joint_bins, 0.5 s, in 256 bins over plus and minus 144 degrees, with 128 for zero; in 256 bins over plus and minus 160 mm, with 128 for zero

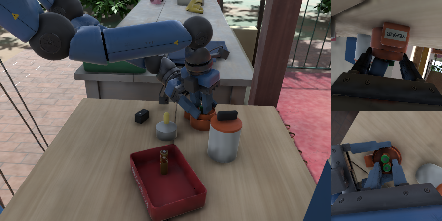R joints -5 34 61 7 -85 147, 668 -135 65, 17 13 -98, 62 -78 0, 28. L joints -20 32 38 79 -31 -92, 678 -127 53, 55 -75 -38, 81 59 0, 65. Torso joints 788. Base. Camera 466 -805 457, 12 85 -51, 99 -14 1

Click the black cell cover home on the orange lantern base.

128 127 134 128 123 129 75 128 128 128 128 128 128 149 128 128 128 128
